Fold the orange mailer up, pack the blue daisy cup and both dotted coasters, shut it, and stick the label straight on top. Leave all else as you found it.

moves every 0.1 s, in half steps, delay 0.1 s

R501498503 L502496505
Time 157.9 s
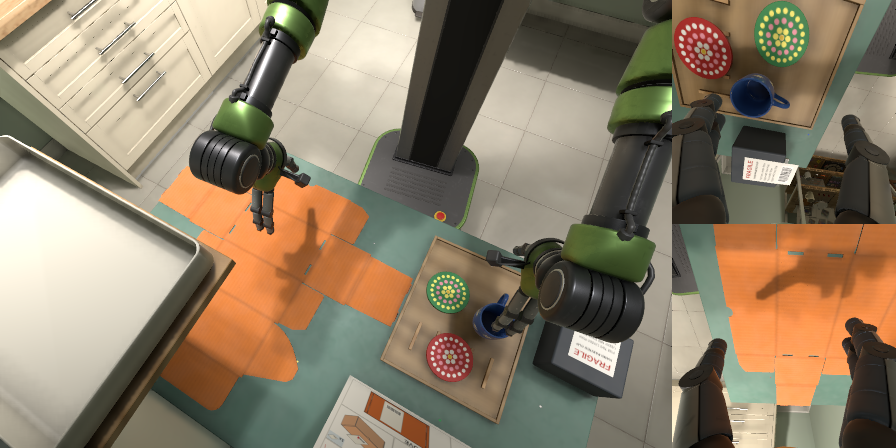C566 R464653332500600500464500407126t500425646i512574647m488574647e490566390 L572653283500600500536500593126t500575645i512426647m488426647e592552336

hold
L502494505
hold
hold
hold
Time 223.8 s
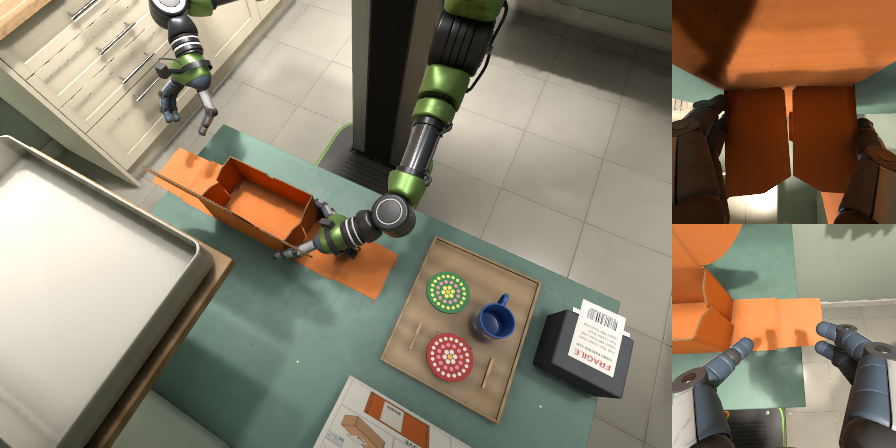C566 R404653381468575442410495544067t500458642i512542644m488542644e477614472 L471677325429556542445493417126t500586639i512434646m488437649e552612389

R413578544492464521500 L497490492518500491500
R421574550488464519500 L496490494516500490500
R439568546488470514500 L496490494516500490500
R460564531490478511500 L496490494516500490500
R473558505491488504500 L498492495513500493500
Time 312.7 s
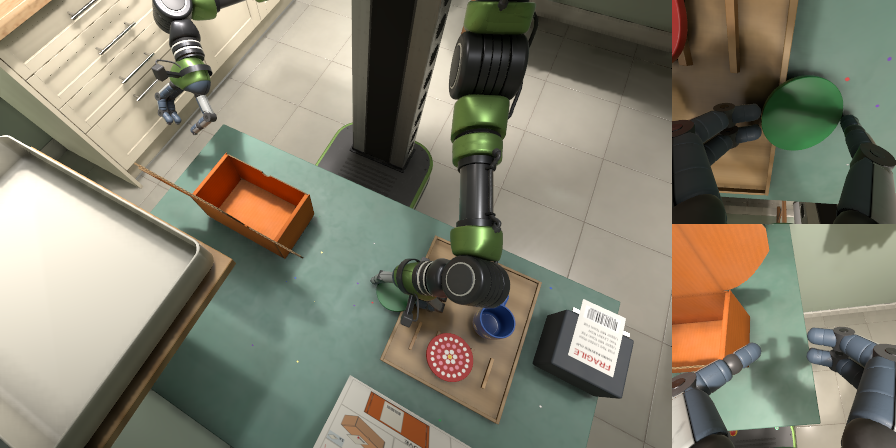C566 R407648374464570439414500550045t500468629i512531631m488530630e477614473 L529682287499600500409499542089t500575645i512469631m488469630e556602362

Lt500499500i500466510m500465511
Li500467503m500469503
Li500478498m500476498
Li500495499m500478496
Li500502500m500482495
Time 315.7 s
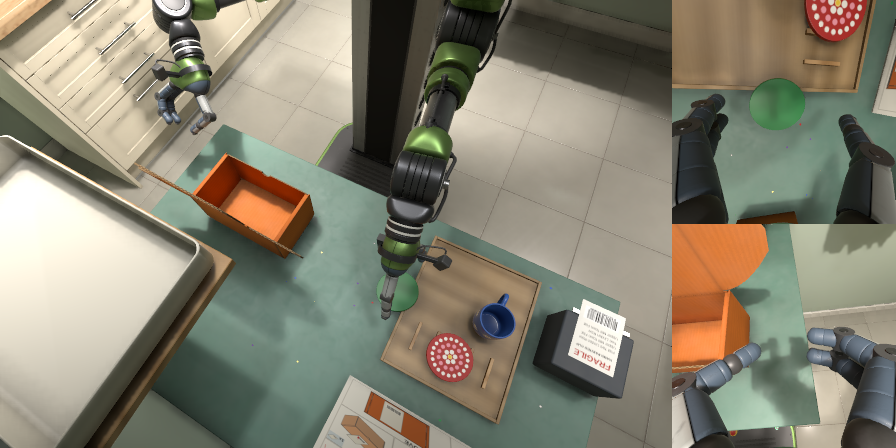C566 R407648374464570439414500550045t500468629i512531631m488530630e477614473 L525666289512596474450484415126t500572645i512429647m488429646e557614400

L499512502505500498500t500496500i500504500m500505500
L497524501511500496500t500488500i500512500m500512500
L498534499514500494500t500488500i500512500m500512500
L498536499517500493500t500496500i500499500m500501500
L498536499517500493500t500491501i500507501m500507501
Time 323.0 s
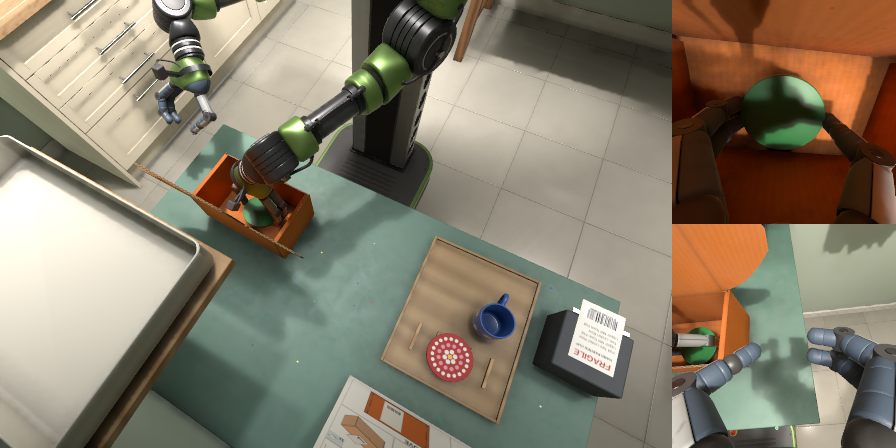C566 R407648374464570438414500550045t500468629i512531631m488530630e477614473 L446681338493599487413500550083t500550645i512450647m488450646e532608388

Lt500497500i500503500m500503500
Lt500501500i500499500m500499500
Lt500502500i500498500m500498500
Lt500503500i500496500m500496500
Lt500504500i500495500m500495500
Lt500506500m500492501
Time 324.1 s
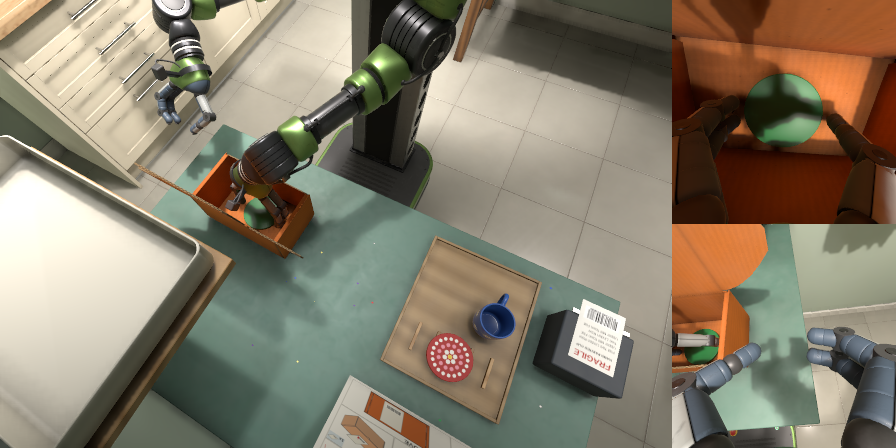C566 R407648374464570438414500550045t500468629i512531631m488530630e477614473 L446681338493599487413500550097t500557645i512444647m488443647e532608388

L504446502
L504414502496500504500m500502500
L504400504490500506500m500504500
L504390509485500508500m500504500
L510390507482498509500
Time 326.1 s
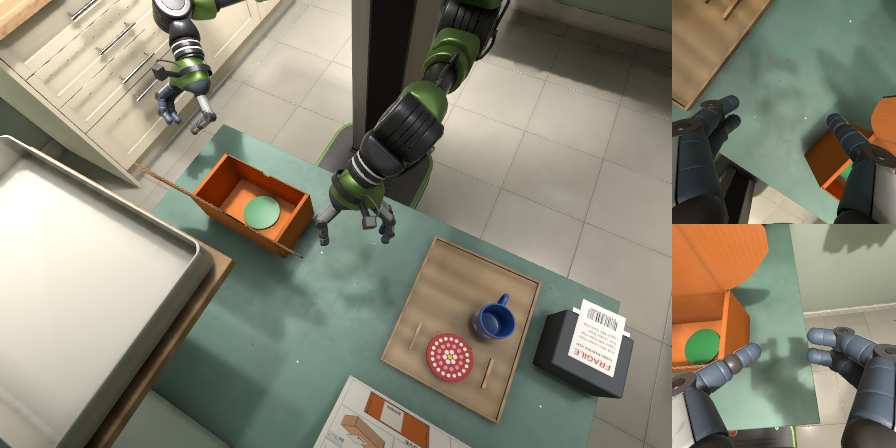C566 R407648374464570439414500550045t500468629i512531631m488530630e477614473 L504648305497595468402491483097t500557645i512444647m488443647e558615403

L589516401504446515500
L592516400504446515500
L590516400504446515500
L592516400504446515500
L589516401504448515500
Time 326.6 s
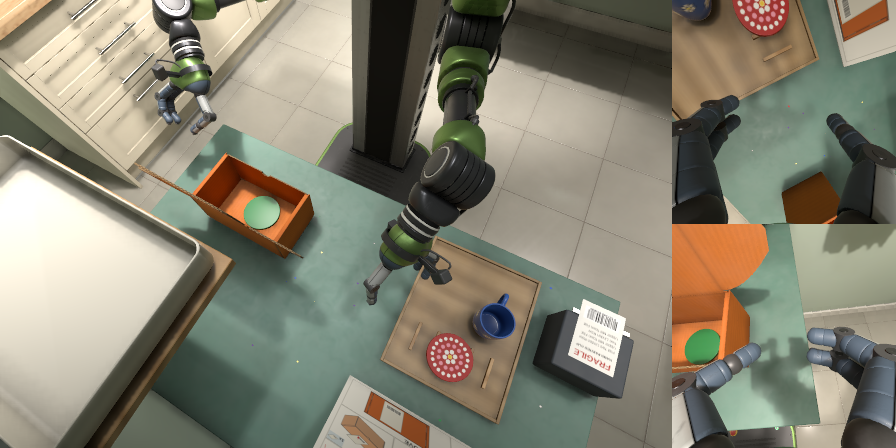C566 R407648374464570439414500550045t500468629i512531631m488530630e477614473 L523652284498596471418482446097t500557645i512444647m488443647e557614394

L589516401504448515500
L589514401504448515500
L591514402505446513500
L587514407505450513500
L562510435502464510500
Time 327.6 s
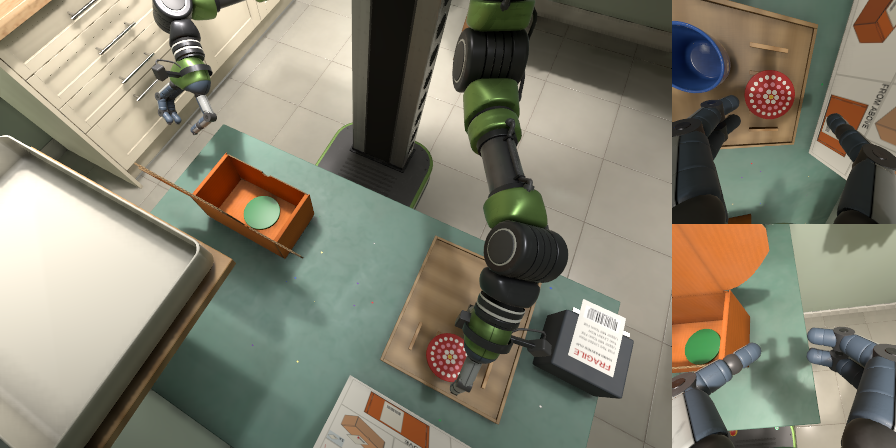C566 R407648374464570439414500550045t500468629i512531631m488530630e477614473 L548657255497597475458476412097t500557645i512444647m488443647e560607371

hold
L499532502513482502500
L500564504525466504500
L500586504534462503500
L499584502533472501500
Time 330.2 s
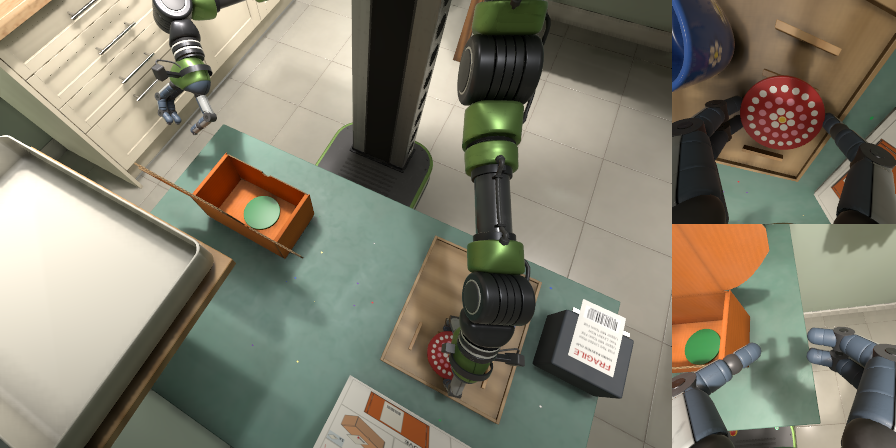C566 R407648374464570439414500550045t500468629i512531631m488530630e477614473 L548678256500600501478501403083t500550645i512449646m488449646e557598356

L500392509462500504500
L500390509460500505500
L501422507471500504500
hold
L500488500
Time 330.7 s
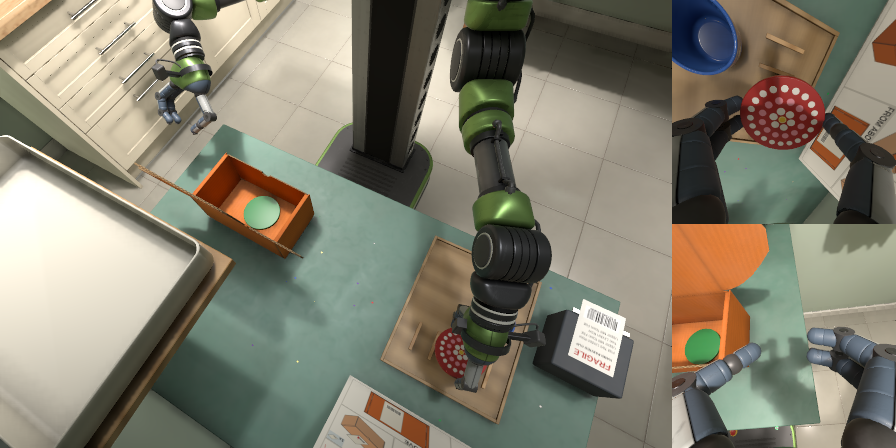C566 R407648374464570439414500550045t500468629i512531631m488530630e477614473 L547659256498597477478477405083t500550645i512449646m488449646e559607372

hold
hold
L469492536499518493500
L438488572498536486500
L413486600498550481500
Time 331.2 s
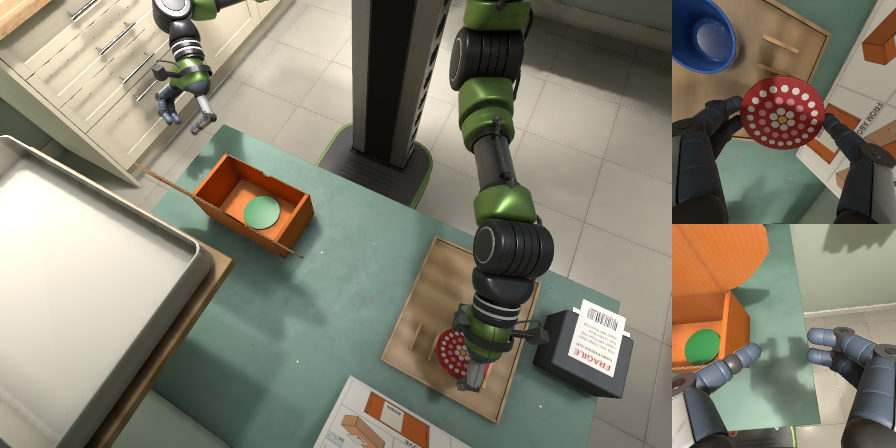C566 R407648373464570439414500550045t500468629i512531631m488530630e477614473 L547657257497597476476476406083t500550645i512449646m488449646e559608373

L407484606498554481500
L406484603499554479500
L406486603499556479500
L406486603499556479500
L408486604498556481500
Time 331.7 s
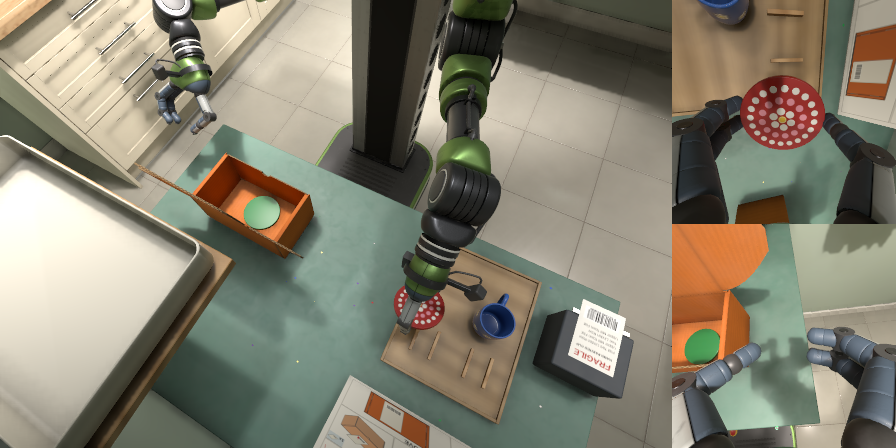C566 R407648374464570439414500550045t500468629i512531631m488530630e477614473 L528654278503596474440481423083t500550645i512449646m488449646e557613390

L408486604498554481500
L408486604499554479500
L405486605499554479500
L406486603501554480500
L403488597500556482500
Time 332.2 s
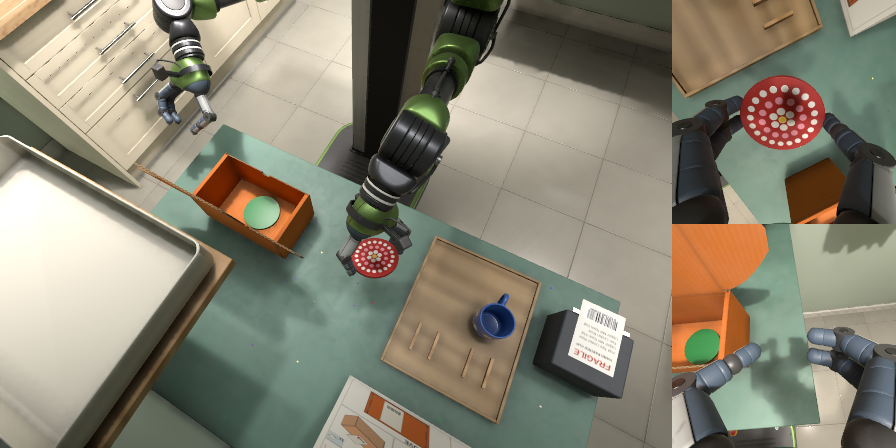C566 R407648374464570439414500550045t500468629i512531631m488530630e477614473 L508651301507595470412491454083t500550645i512449646m488449646e557615402

L398490588500556487500
L390494577502558492500
L384496567504560497500
L379498560504560500500
L375498558504560500500
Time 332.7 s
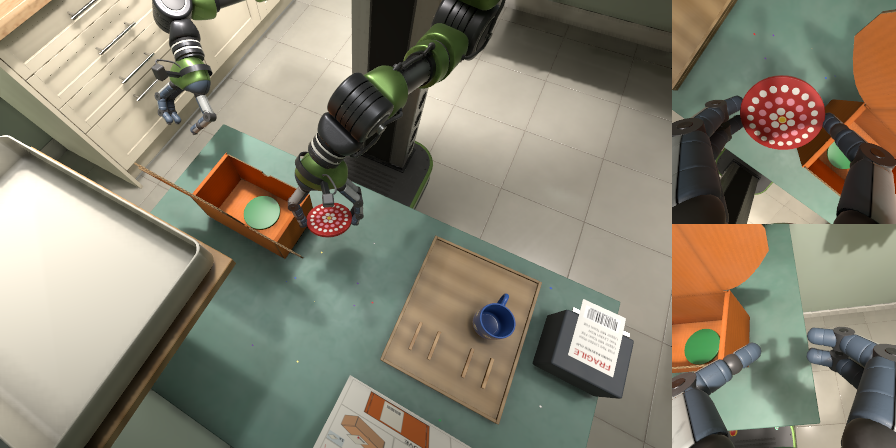C566 R407648374464570439414500550045t500468629i512531631m488530630e477614473 L486649319503595467400501494083t500550645i512449646m488449646e556615404

L376498557504560502500
L376498557504560502500
L381504555506556501500
L387510551507548499500
L410530542510532498500
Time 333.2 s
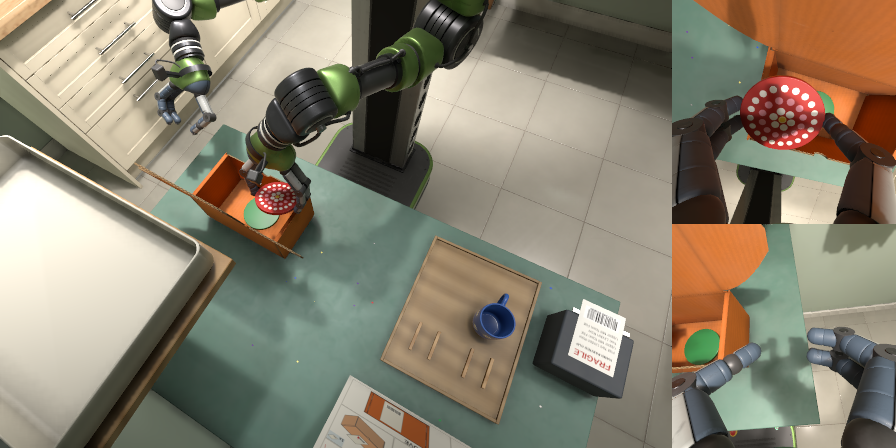C566 R407648374464570439414500550045t500468629i512531631m488530630e477614473 L460650332490595471407501537083t500550645i512449646m488449646e546613397

L432550533513516495500
L463572520514506494500
L484586510514502494500
L499594502513500495500
L503592499512500495500
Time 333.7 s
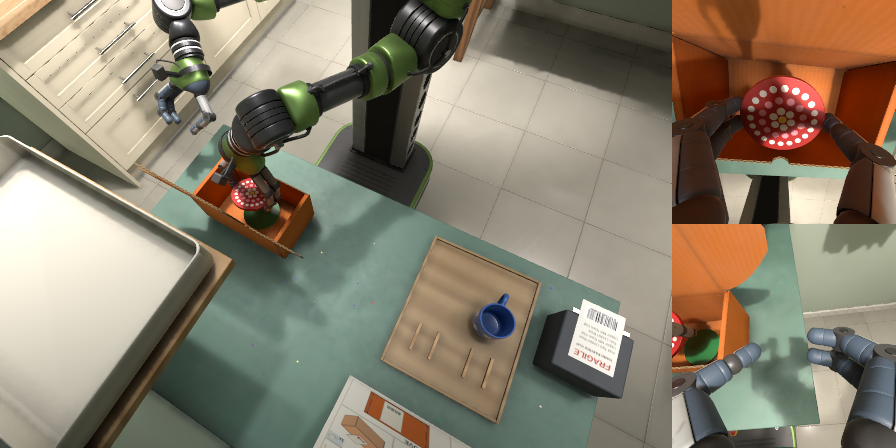C566 R406648374464570439414500550045t500468629i512531631m488530630e477614473 L446661339491598481413501550083t500550645i512449646m488449646e536610391

L503578499509500496500
L502562501505500498500
L502546501
L502536501
L502522501
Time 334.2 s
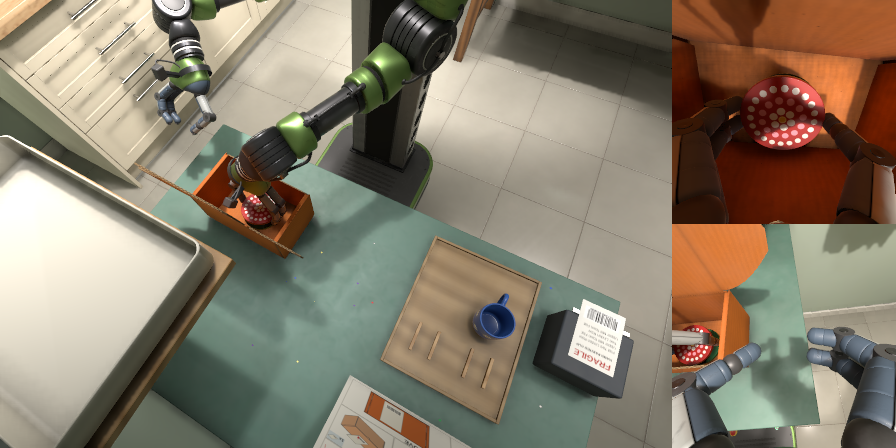C566 R407648374464570439414500550045t500468629i512531631m488530630e477614473 L446678338493599488413500550083t500550645i512449646m488449646e533608388

hold
hold
hold
Lt500494500i500506500m500505500
Lt500501500i500500501m500500501
Lt500502500i500498500m500498500
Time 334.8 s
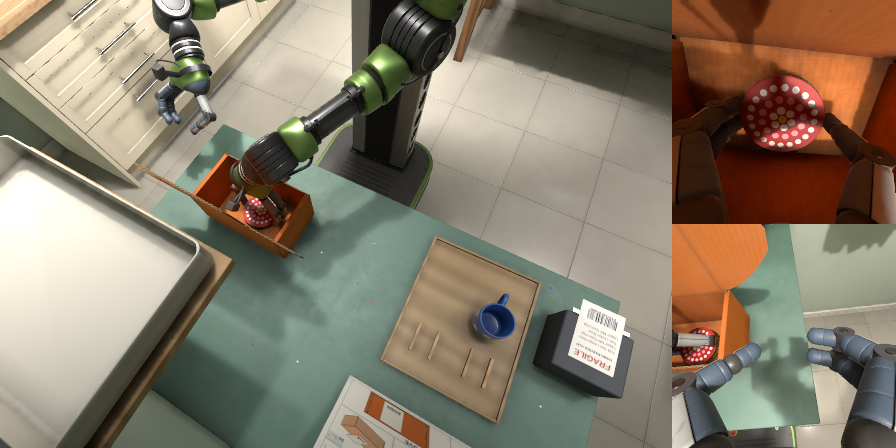C566 R407648374464570439414500550045t500468629i512531631m488530630e477614473 L446681338493599488413500550084t500550645i512449646m488449646e532608388

Lt500502500i500497500m500497500
Lt500503500i500496500m500496500
Lt500506500i500495500m500493500
L504500502t500505500i500497500m500493500
Lm500493500
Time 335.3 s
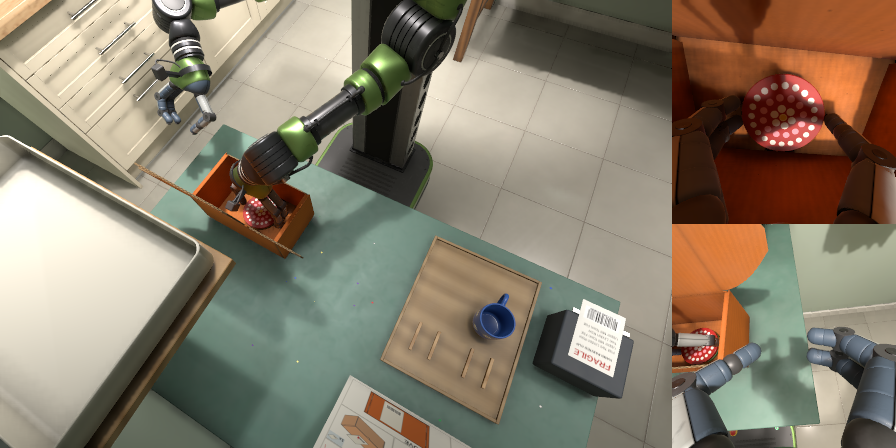C566 R407648374464570439414500550045t500468629i512531631m488530630e477614473 L446681338493599488413500550094t500556645i512444647m488445646e532608388

hold
hold
L502484501
L502458501
L502428501497500501500m500502501
L503410504494500504500m500503500
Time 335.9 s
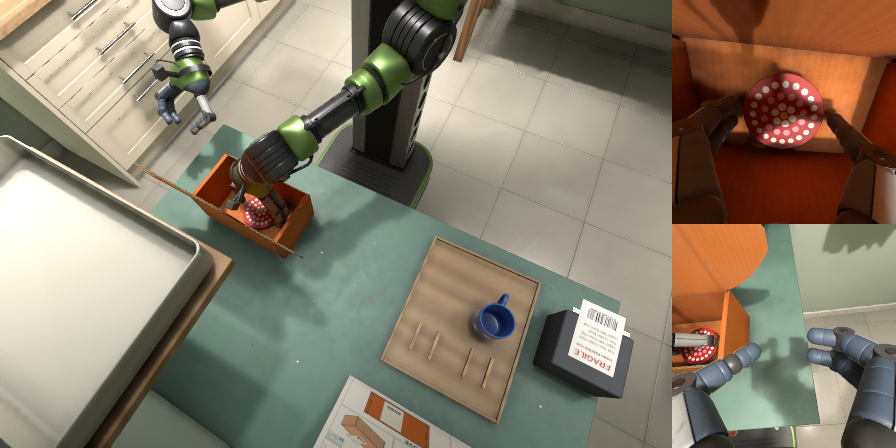C566 R407648374464570439414500550045t500468629i512531631m488530630e477614473 L446679338493599488413500550099t500558645i512444647m488440646e533608388

L504400506487500507500
L504394509484500510500m500502500
L517400506482498509500
L536414495483496507500
L563436480487494507500
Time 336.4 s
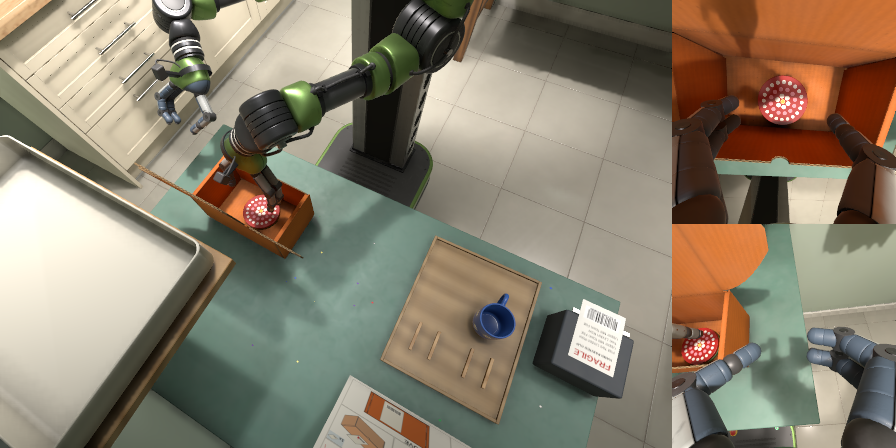C566 R407648374464570438414500550045t500468629i512531631m488530630e477614473 L447658339488597479413500550097t500558645i512444647m488443647e538611393

L591460465491492504500
L611476457494492504500
L620484452496490500500
L622484451496490500500
L621484450497490501500
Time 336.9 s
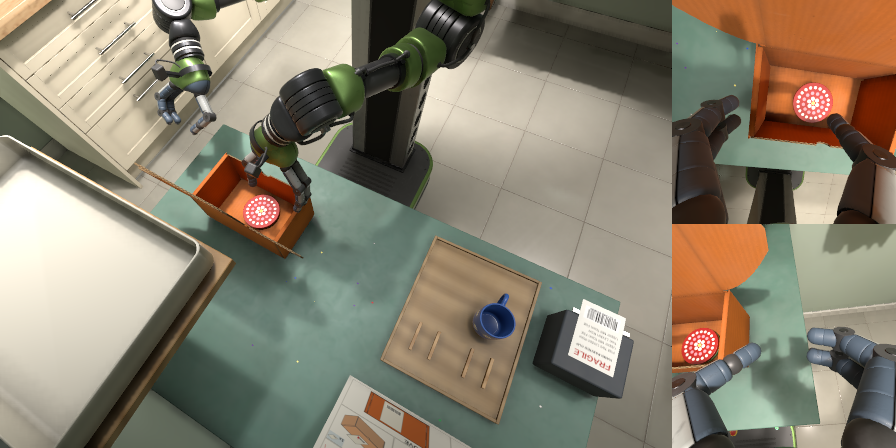C566 R407648374464570438414500550045t500468629i512531631m488530630e477614473 L465649332486595472411500545097t500558645i512444647m488444647e549614398

L621488450497490501500
L619490450497488501500
L618496447496486500500
L616502442498486499500
L614508436498484499500
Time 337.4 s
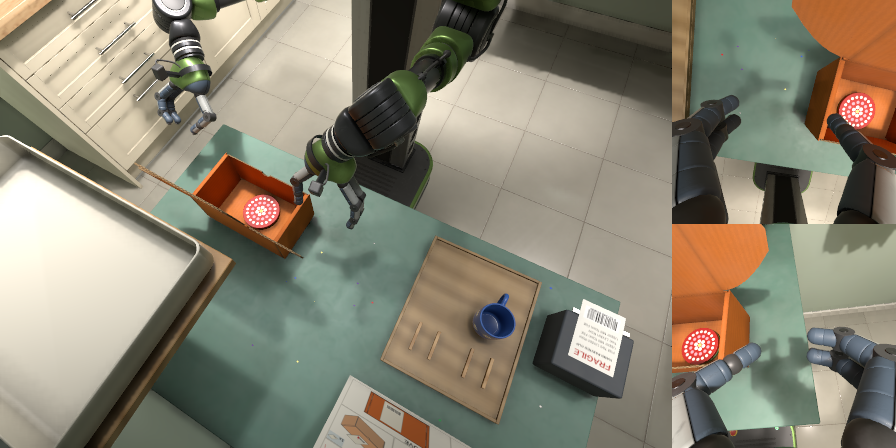C566 R407648374464570438414500550045t500468629i512531631m488530630e477614473 L490646320487594469407499538097t500558645i512444647m488444647e557615403

L612510433498484499500
L612510433499484497500
L612510433499484497500
L611508434501484498500
L611510434500484500500
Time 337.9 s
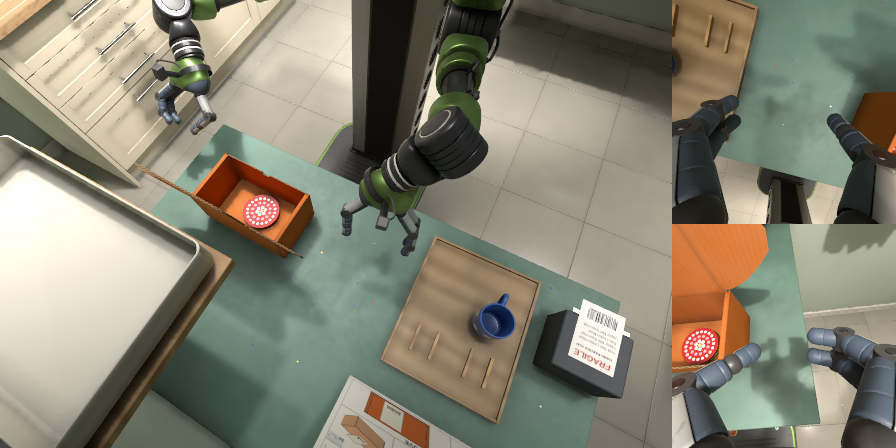C566 R407648374464570439414500550045t500468629i512531631m488530630e477614473 L514648305490594467404500527097t500558645i512444647m488444647e559615400

L611510434500484500500
L611510434498484499500
L612510433499482497500
L612510433499482497500
L613510434499484497500
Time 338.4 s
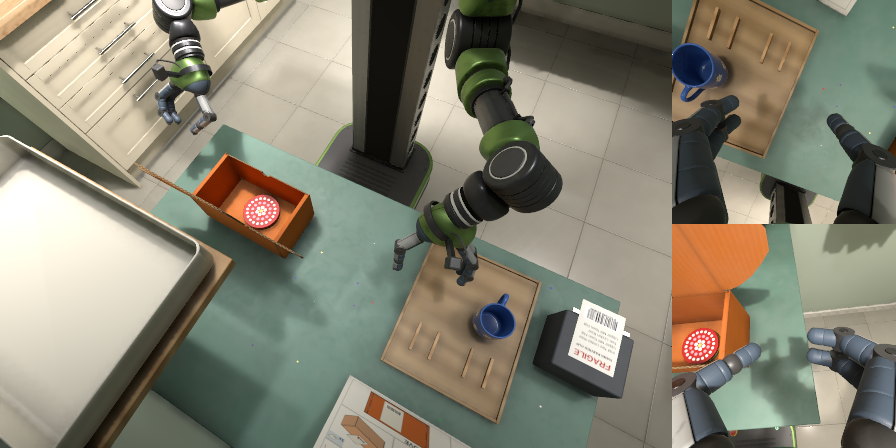C566 R407648374464570439414500550045t500468629i512531631m488530630e477614473 L538651290494594466401499515097t500558645i512444647m488444647e561613391

L613510435498484499500
L611508434500484500500
L611508434500484500500
L591506447498486499500
L555504469
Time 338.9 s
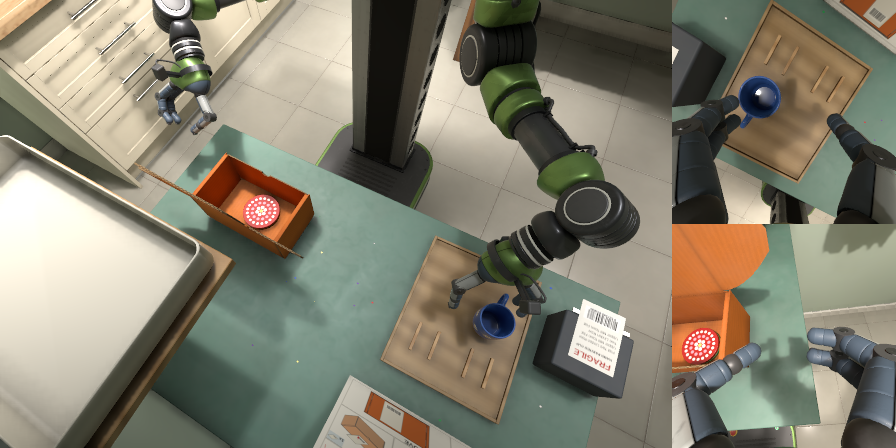C566 R407648374464570439414500550045t500468629i512531631m488530630e477614473 L560653276498594466400499505097t500558645i512444647m488444647e567609378

hold
hold
L499496502501500498500
hold
hold
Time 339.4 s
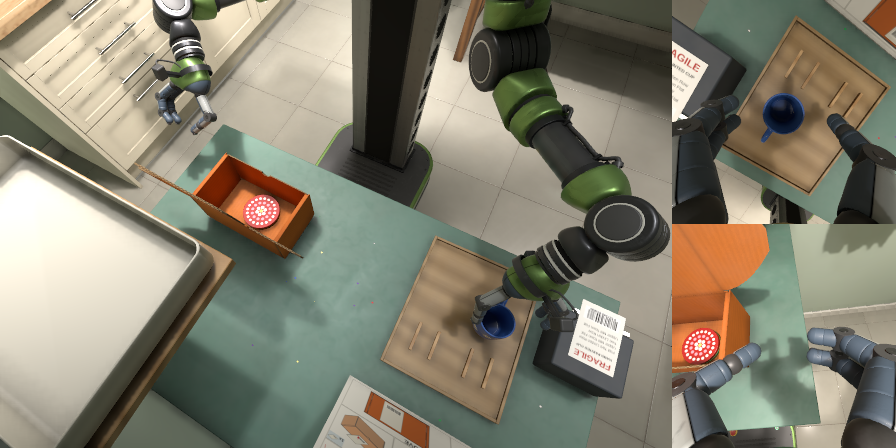C566 R407648374464570439414500550045t500468629i512531631m488530630e477614473 L569654271500594466400500500097t500558645i512444647m488444647e569608374

hold
L500532504513510500500t500494500i500504500m500505500
L498564508528518498500
L498572508530516499500t500494500i500505500m500505500
L497554505522510500500t500496500i500502500
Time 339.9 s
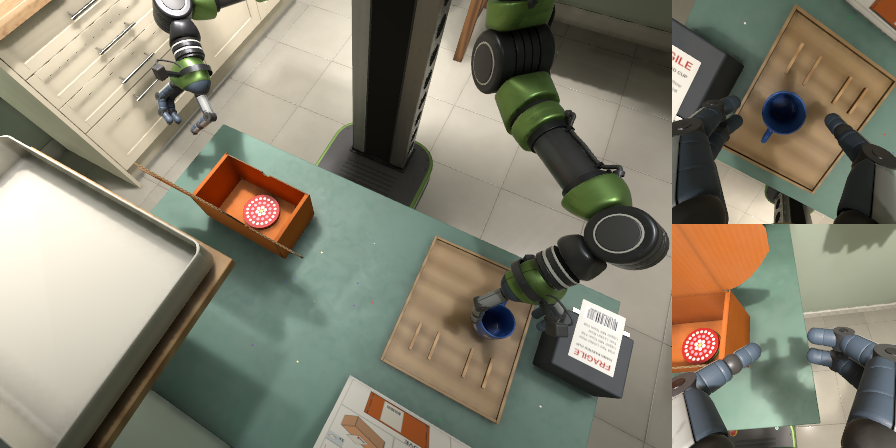C566 R407648374464570439414500550045t500468629i512531631m488530630e477614473 L569659271499596472400500504090t500554645i512446647m488447647e570606370

L499538502513504500500t500487500i500509500m500509500
L499530502511500501500t500500501i500502500m500501500
L501530503509500500500t500503500
L499528502509500500500t500506500m500497500
L499520502
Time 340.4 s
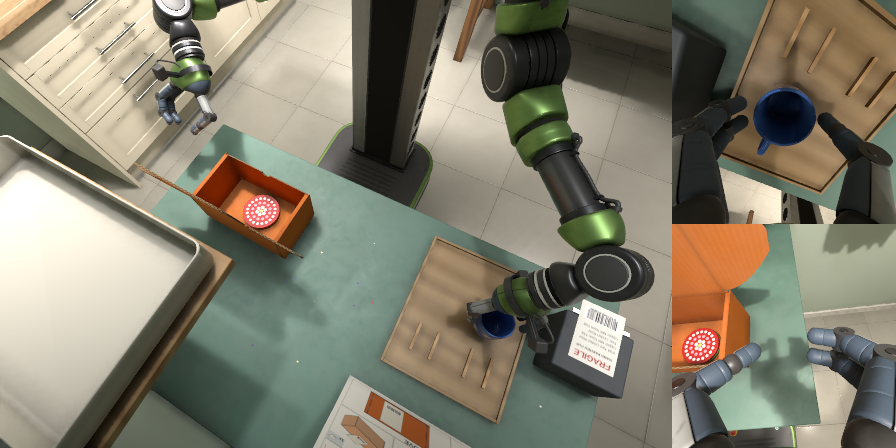C566 R407648374464570439414500550045t500468629i512531631m488530630e477614473 L569669271498599485400500508080t500549646i512451647m488451647e571602362

L499510502
hold
hold
hold
hold
Lt500496500i500504500m500504500
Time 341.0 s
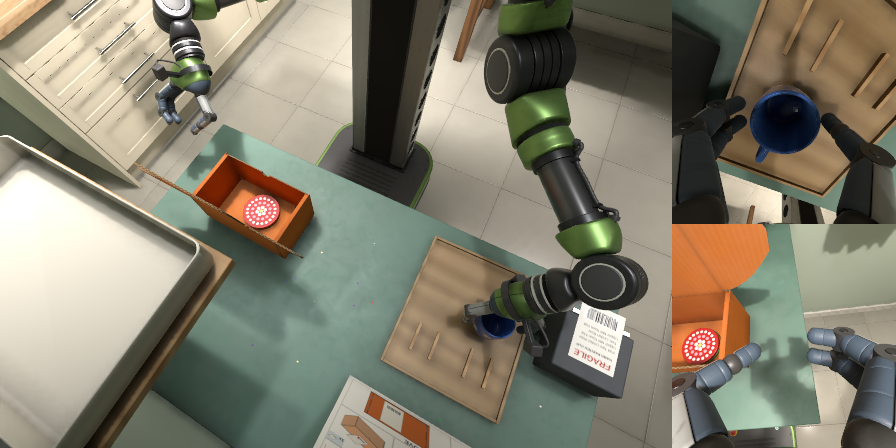C566 R407648374464570439414500550045t500468629i512531631m488530630e477614473 L569672271499599488400500509083t500551645i512451647m488450647e571600360

Lt500488492i500512492m500512492
Lt500488491i500512491m500512491
Lt500489488i500510489m500510489
Lt500497502i500501502m500501502
Lt500492503i500504504m500504504
Lt500487503i500509504m500509504
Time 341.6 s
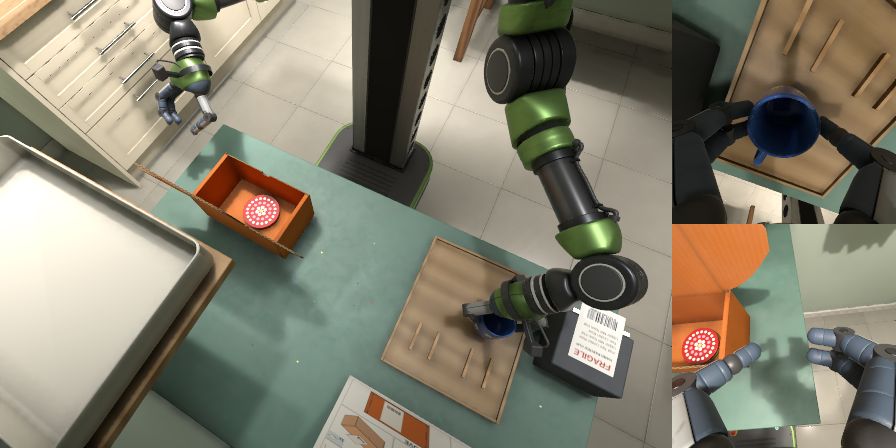C566 R407648374464570439414500550045t500468629i512531631m488530630e477614473 L569672271499599488400500509061t500540636i512461638m488462638e571600360

Lt500487499i500511500m500511500
Lt500487497i500512497m500511497
hold
hold
L499490502
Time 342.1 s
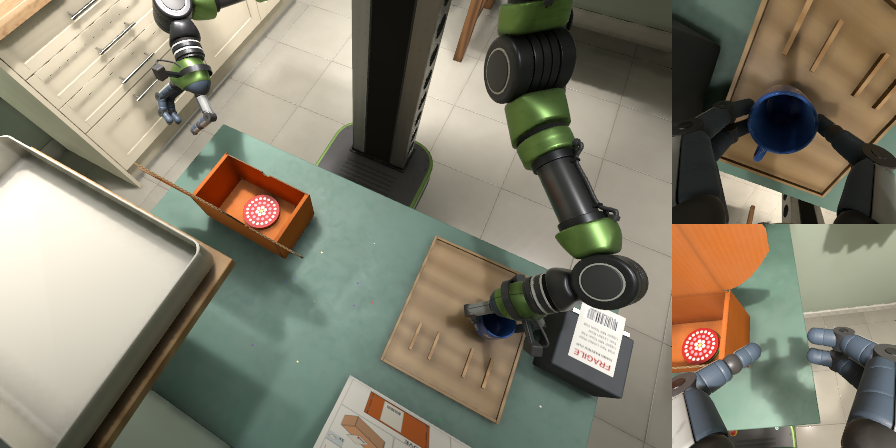C566 R407648374464570439414500550045t500468629i512531631m488530630e477614473 L569672271499599488400500509059t500538640i512462642m488463641e571600360

L501478503498500499500
L501452503487500500500
L500428504476500499500
L498408508464500500500
L498406508462500499500
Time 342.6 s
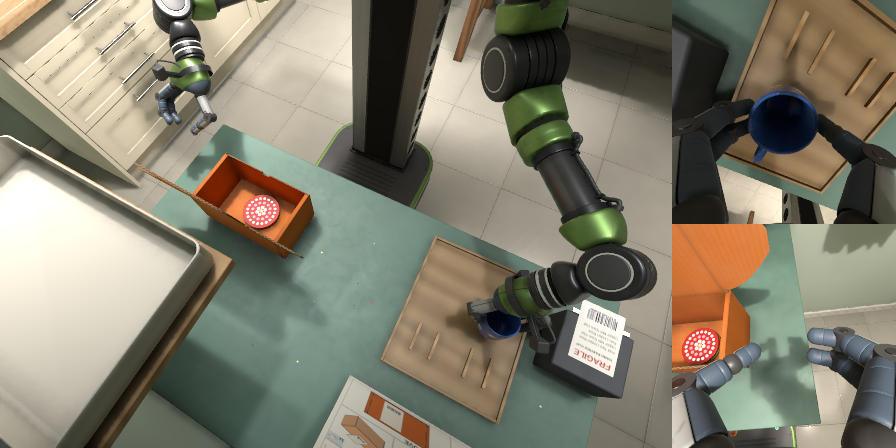C566 R407648373464570439414500550045t500468629i512531631m488530630e477614473 L569666271499598482400500509059t500538640i512462641m488463641e570603365

L498430508471500499500
hold
hold
hold
hold
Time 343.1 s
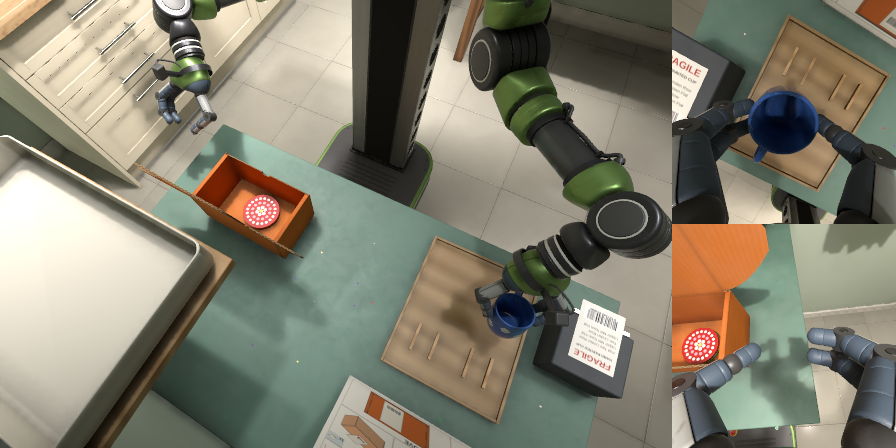C566 R407648374464570439414500550045t500468629i512531631m488530630e477614473 L569653272499593464400502508059t500538640i512462641m488463641e569608374

L462492523499510502500
L421484548500520500500
L388480567502528501500
L382478571502528501500
L382480571502530501500
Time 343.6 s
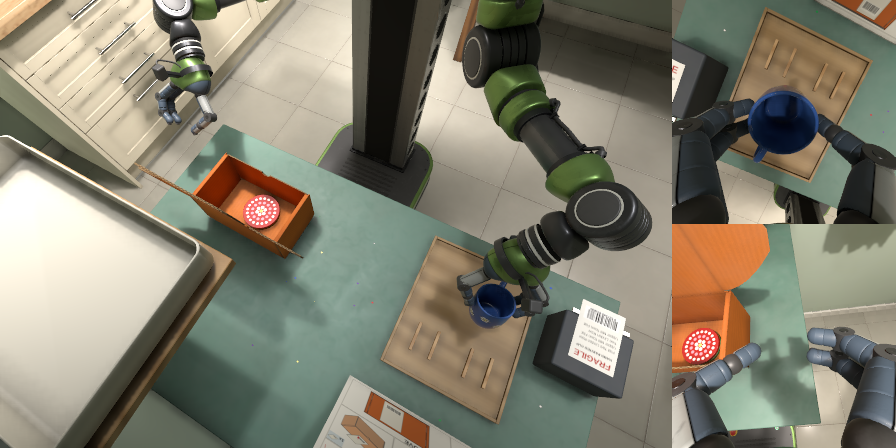C566 R407648374464570439414500550045t500468629i512531631m488530630e477614473 L559651278496593465402502517059t500538640i512462641m488463641e566610379

L382482571502530501500
L383482569502530501500
L383482569502530501500
L383480569502530501500
L382480571504530502500
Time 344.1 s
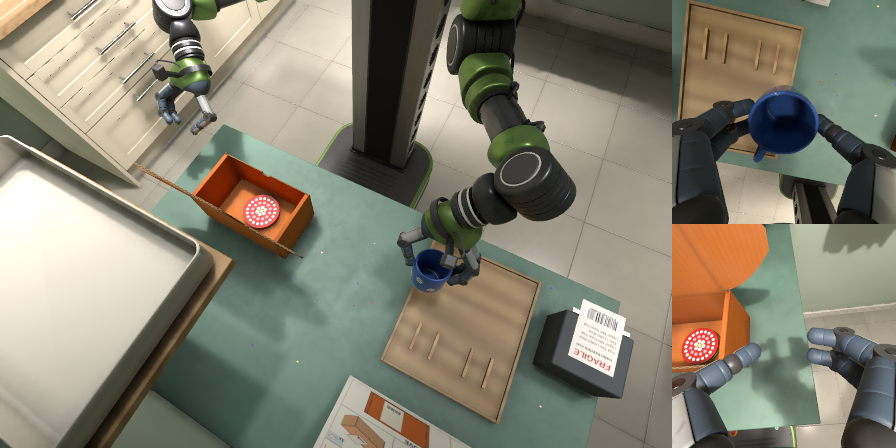C566 R407648374464570439414500550045t500468629i512531631m488530630e477614473 L533648293488594468408502538059t500538640i512462641m488463641e560613389

L383480569504530502500
L383482569504530502500
L383482569502530501500
L381482568502530501500
L379484563502530501500
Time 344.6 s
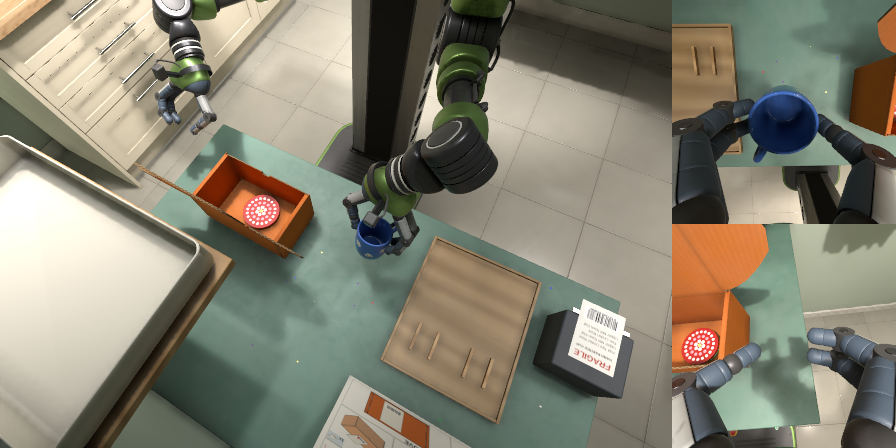C566 R407648374464570439414500550045t500468629i512531631m488530630e477614473 L510644306482594472417501556059t500538640i512462641m488463641e556613393

L376490557502532501500
L374496551503534499500
L373498549503534499500
L373496549503534499500
L373496549503532499500
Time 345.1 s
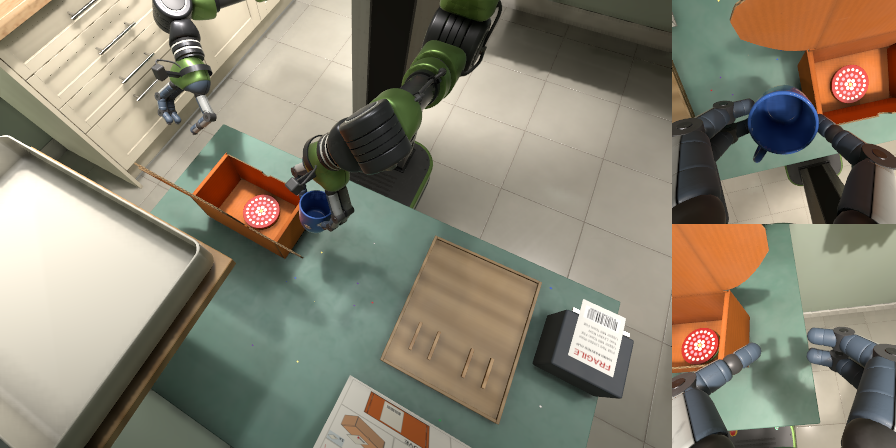C566 R407648374464570439414500550045t500468629i512531631m488530630e477614473 L481642321477595479434501575059t500538640i512462641m488463641e549612390

L373496549503534499500
L376500548503532499500
L388512545504526497500
L406528540505518494500
L433550531504510493500
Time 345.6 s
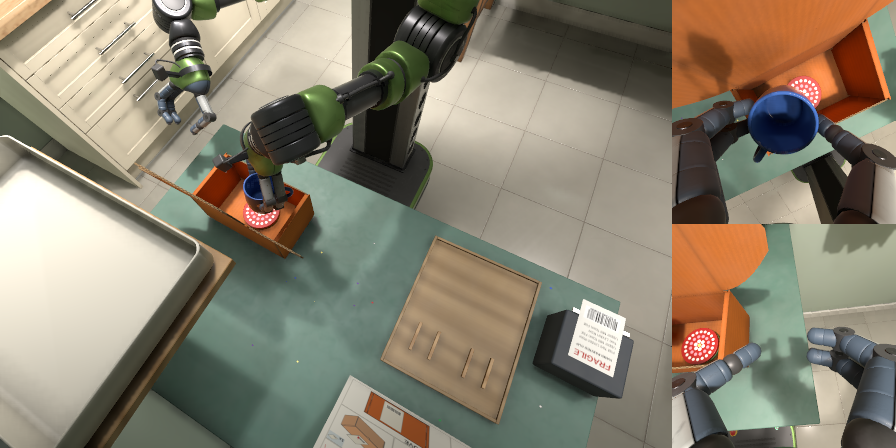C566 R407648374464570439414500550045t500468629i512531631m488530630e477614473 L454643331475596487454500589059t500538640i512462641m488463641e536608384

L458566522503504495500
L483582512
L496588504501500498500
L502578501
L502562501
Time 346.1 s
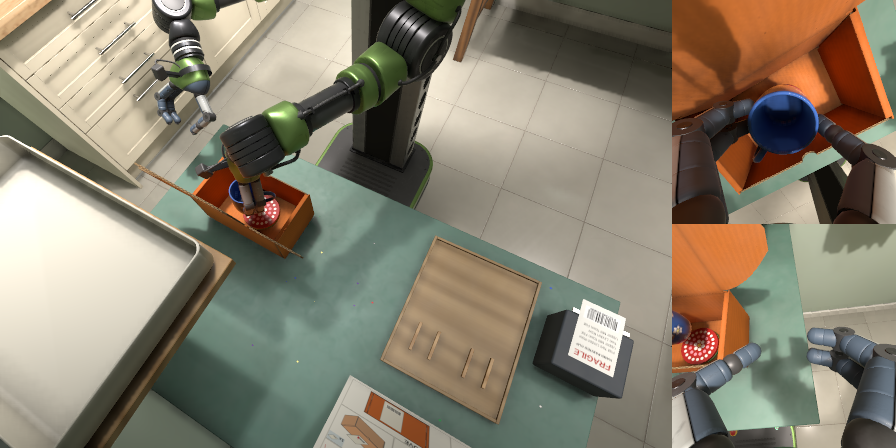C566 R407648374464570439414500550045t500468629i512531631m488530630e477614473 L445658336479597490457500590059t500538640i512462641m488463641e529605382

L502544501
L504534502
L504522502
hold
hold
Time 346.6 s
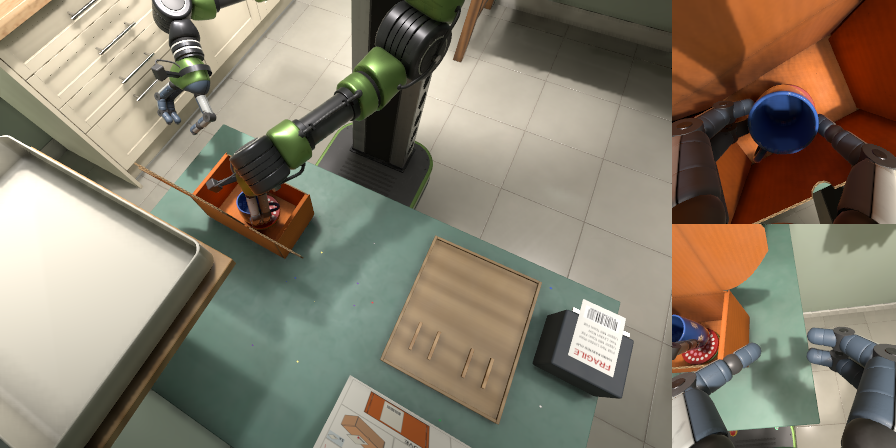C566 R407648374464570439414500550045t500468629i512531631m488530630e477614473 L445669336479597490458500591059t500538640i512462641m488463641e529605382

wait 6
Lt500493499i500505499m500505499
Lt500499500i500501500m500501500
Lt500501502i500499502m500499502
Lt500503505i500498505m500498505
Lt500503505i500497505m500497505
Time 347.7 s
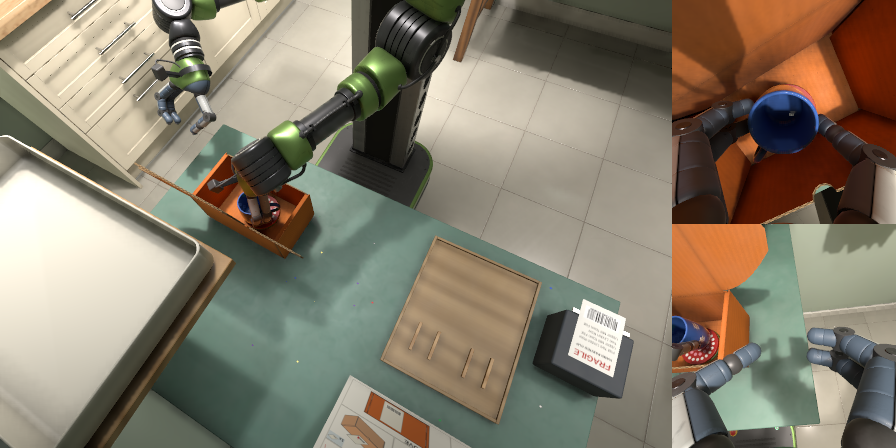C566 R407648374464570439414500550045t500468629i512531631m488530630e477614473 L445669336479597490458500591062t500540641i512461642m488461642e529605382

Lt500507503i500494503m500494503
Lt500506501i500494501m500494501
Lt500505500m500495500
hold
Lm500498500
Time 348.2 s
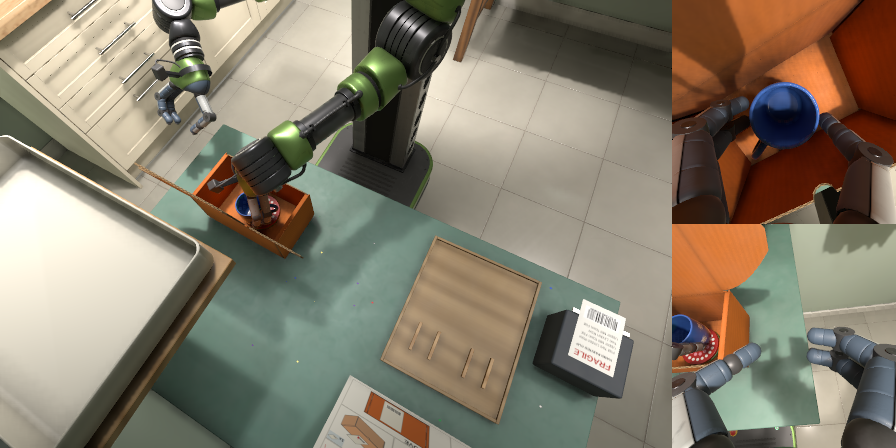C566 R407648374464570439414500550045t500468629i512531631m488530630e477614473 L445669336479597490458500591077t500548646i512453647m488454646e529605382

L502482501t500501500i500499500
L502454501
L504424502498500504500
L505404507498500508500m500499500
L526402506495488511500
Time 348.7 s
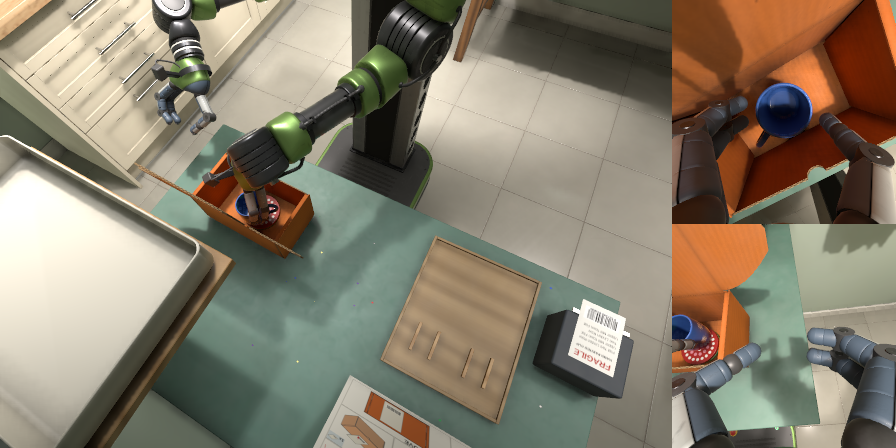C566 R407648374464570439414500550045t500468629i512531631m488530630e477614473 L445663336478597489458500591079t500549645i512453647m488453646e530605382

L557416502491468513500
L589432493489448513500
L608444489489436513500
L616448486488432512500
L616450486488430512500
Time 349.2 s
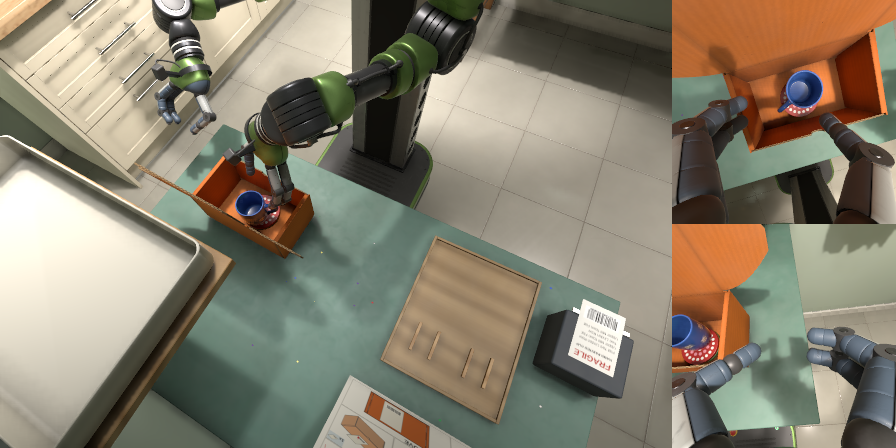C566 R407648374464570438414500550045t500468629i512531631m488530630e477614473 L459644334474593476433501574080t500549645i512452647m488452646e543612392

L596460487491442509500
L557474493495464506500
hold
hold
L502500501
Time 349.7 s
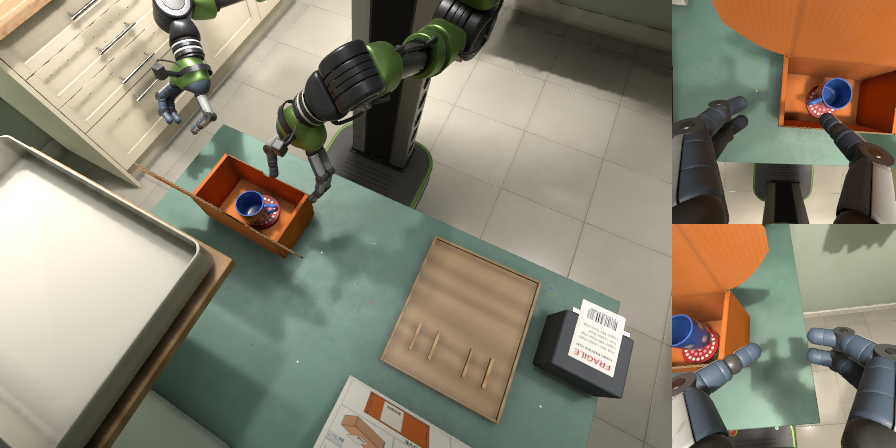C566 R407648374464570439414500550045t500468629i512531631m488530630e477614473 L474638332478591464413499550080t500549645i512452647m488452646e556615404

hold
Lt500502500i500498500m500498500
Lt500508501i500492501m500492501
Lt500516502i500484502m500483502
Lt500521501i500482501m500479501
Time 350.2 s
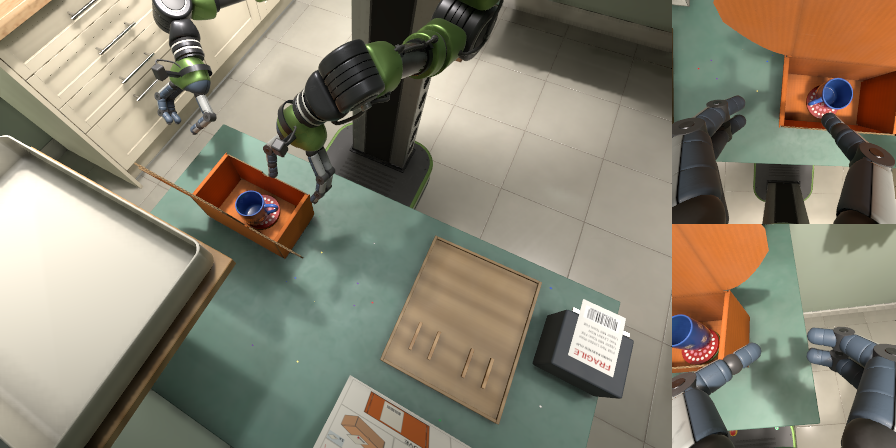C566 R407648374464570439414500550045t500468629i512531631m488530630e477614473 L474638332479591463413500550090t500554646i512447647m488447647e556615404

Lt500518499i500482499
Li500489498m500491498
hold
hold
hold
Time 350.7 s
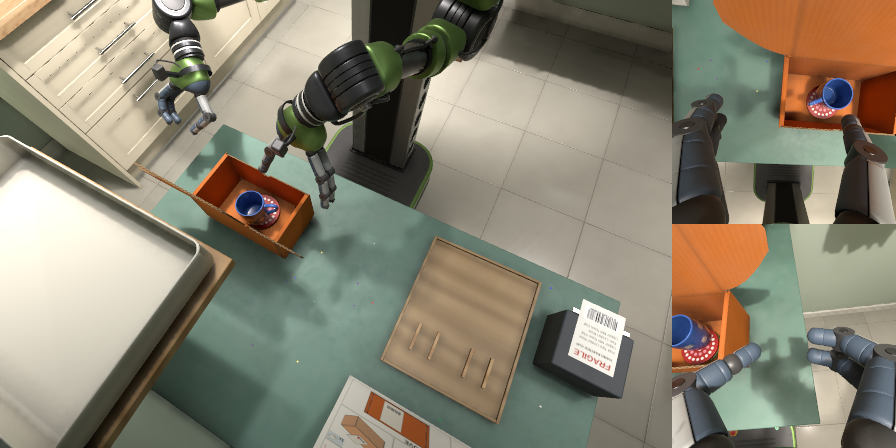C566 R407648374464570439414500550045t500468629i512531631m488530630e477614473 L474638332479591464413500550126t500575646i512426647m488427647e556615404

Rt500498502i500502502m500502502 Lm500499500
Rt500488510i500511510m500511510
Rt500473516i500526516m500527516
Rt500464513i500532513m500532513
Rt500471506i500526506m500527506
hold
